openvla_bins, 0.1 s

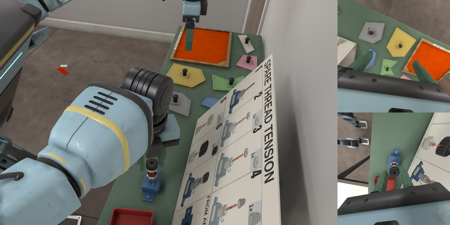R -40 113 614, -2 72 69, 97 -16 20, 34. L 63 -238 861, -3 72 69, 6 -69 72, 110. Camera 602, 3 -72 -69

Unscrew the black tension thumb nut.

128 128 128 127 160 161 78 128 128 128 128 128 128 255
